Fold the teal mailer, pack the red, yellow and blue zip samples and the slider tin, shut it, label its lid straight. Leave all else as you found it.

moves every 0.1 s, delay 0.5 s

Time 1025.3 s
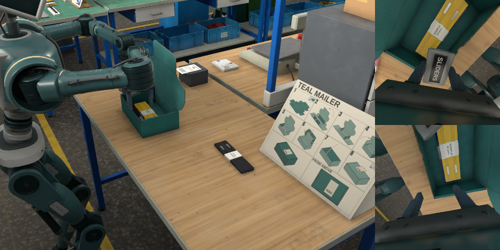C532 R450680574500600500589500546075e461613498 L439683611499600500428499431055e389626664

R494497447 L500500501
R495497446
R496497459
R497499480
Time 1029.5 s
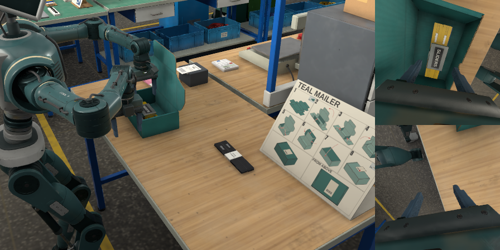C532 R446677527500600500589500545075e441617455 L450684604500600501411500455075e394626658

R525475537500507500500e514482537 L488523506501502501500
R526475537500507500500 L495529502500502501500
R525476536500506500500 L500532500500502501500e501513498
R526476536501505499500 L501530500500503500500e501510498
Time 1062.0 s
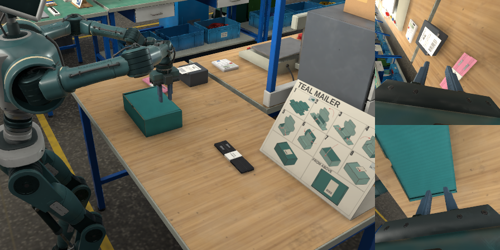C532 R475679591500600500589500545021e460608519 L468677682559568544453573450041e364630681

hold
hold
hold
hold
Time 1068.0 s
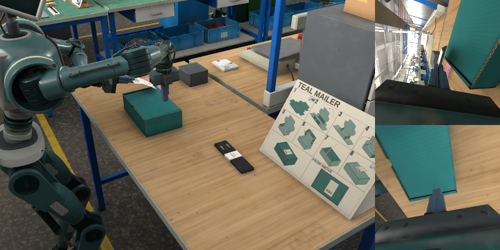C532 R475679591500600500589500545000e460608520 L437676625586524545478597489000e367659670

L512502481
L504501493
hold
L500500500
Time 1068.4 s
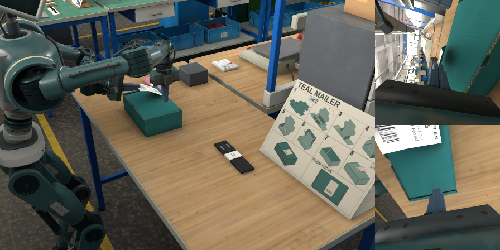C532 R475679591500600500589500545000e460608520 L446677611586524545478597489000e380663657

L499501500
L497507501500499500500
R499501503 L494515502500497500500
R496504518500499500500 L494516500
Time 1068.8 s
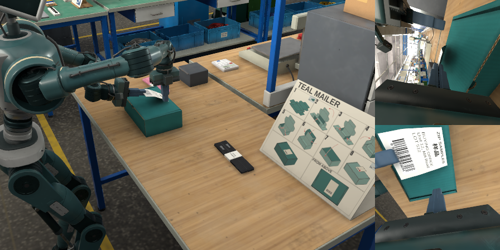C532 R475679591500600500589500545000e460608520 L451678604586524545479597489000e383664653

R492508534500498500500e494506534 L495513499
R489511541e491508540 L497509499
R488512538e490510537 L498507500
R488512531501499500500e491511530 L499504499
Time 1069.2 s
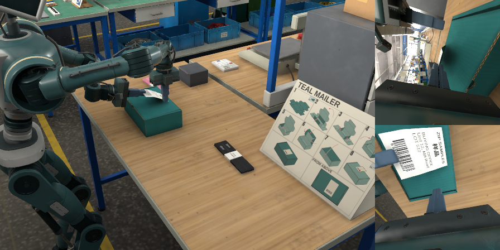C532 R475679591500600500589500545000e460609520 L450680605586524546479597488000e382666652

R489512524
R493515513
R497517505
R500512500
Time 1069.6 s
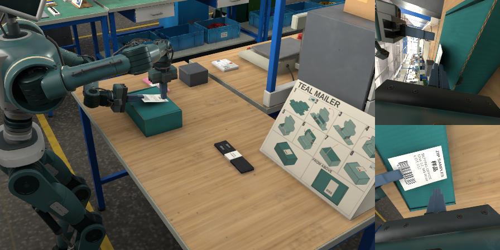C532 R471683604499600499588501547000e457612535 L448685604585524547479597488000e381668651

hold
hold
L500498499500500500513
L499496499
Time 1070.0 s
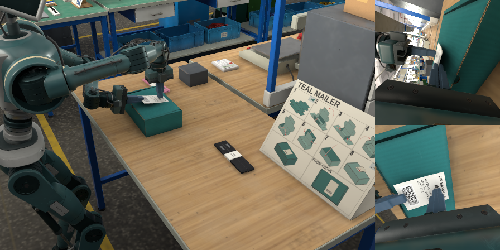C532 R467689613499600500588501548000e454617541 L448686604585524547479597488000e381668651

L493497496
L486499494
L482497497
L481493505e486509506
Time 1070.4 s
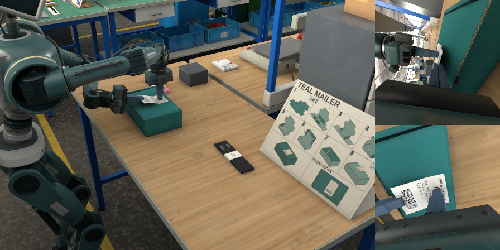C532 R467690613500600500588500548000e454617541 L448686604585524547479597488001e381668651

L480490523e468513518
R500504499 L479489539e454510531
R497496498 L479489548e453497539
R493488495499500500500 L480489548
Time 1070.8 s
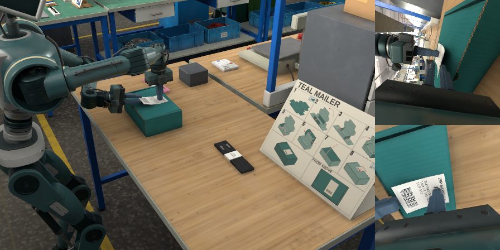C532 R467690613500600500588500548000e454617541 L443684602585524547479597488013e381669651

R485488491 L481489550
R478496487e504488487 L483490550
R483509490 L485492551
R491517495 L486492552
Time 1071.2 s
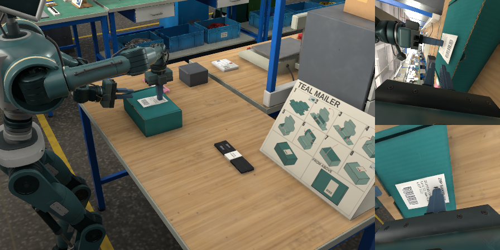C532 R467689613500600500588500548000e455616541 L435680613585525547479597488013e364672662

R497515499 L486492552
R499504499 L487492548
R496496497 L492496530
R491487495 L497499511
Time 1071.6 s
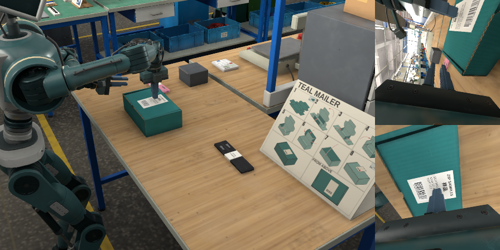C532 R460687609500600500588500548000e456612537 L427676634585524547479597488013e344659678

R484487491
R478495488e501489491
R483509491 Le503498501
R491518495
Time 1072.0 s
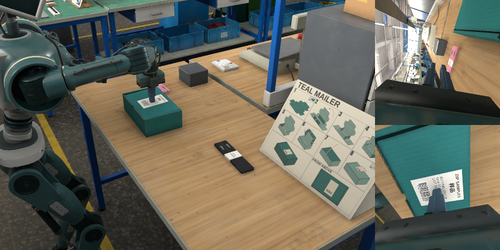C532 R459690608500600500588500547000e456613536 L421673655585524547479597489013e324645684

R498515498
hold
hold
L501500501
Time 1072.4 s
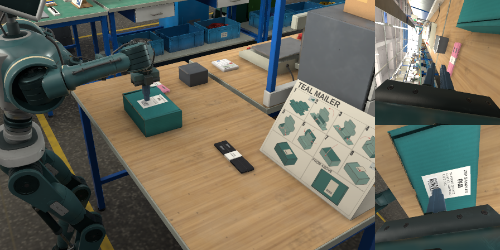C532 R452687604500600500588500548000e457610533 L421673656585524547479597489013e324644684

hold
hold
R499496500500500500540 L500500500500500500540
R500486499500500500540 L500500500500500500540
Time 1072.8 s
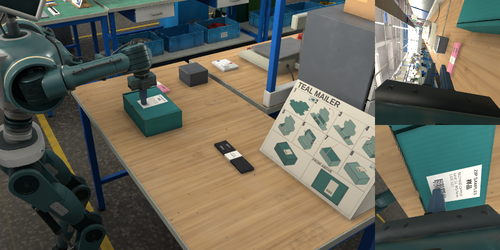C532 R451690604500600500588500548000e457611533 L421673656585524547479597489013e325644685

R504473492500500500540 L500500500500500500540
R507466481499500500540 L500500500500500500540
R512470468500500500540e504481466 L500500500500500500537
R516477458500500501540e504484456
R518484452500500501535e503490451
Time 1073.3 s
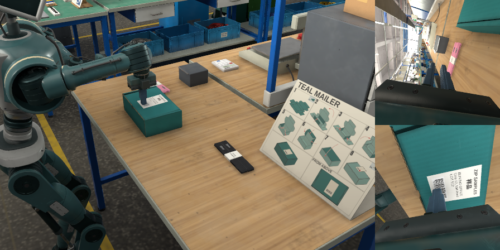C532 R450688604500600500588500548008e457610532 L421673656585524547479597489024e325644685

R517487451e501494449
R516490450e498497450
R516492449e495499450
R516494449
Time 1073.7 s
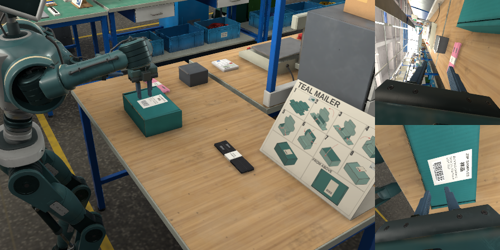C532 R455676591500600500588500548044e459602519 L421673656585524547479597489060e324644685

R516494449
R516494449
R515494452
R509496470e489502476
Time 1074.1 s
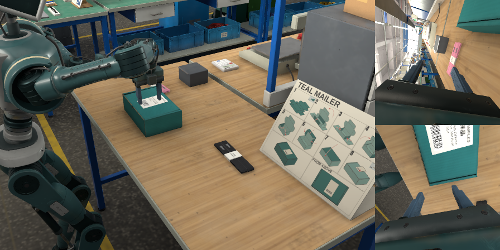C532 R462671570500600501588500548070e458601496 L421673656585524547479597489070e324644685

hold
hold
R501500501
hold
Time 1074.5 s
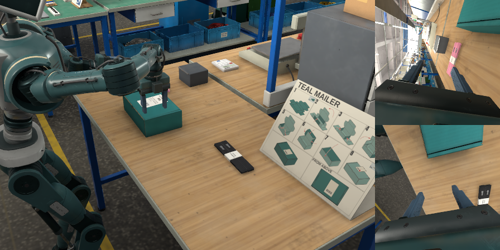C532 R469668549500600501588500548070e453604476 L421673656585524547479597489070e324644685

hold
hold
hold
hold
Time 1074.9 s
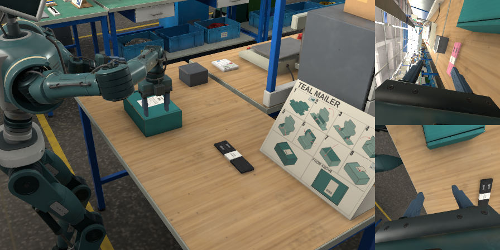C532 R470668546500600500588500548070e451604474 L421673656585524547479597489070e324644685

hold
hold
hold
hold
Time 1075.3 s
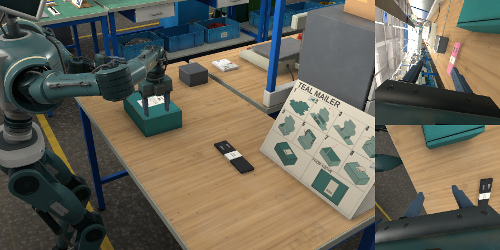C532 R470668546500600500588500548070e451604474 L421673656585524547479597489070e324644685

hold
hold
hold
hold
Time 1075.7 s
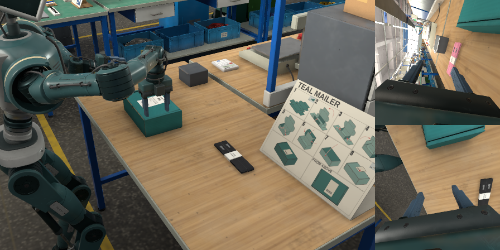C532 R470668546500600500588500548070e451604474 L421673656585524547479597489070e324644685

done
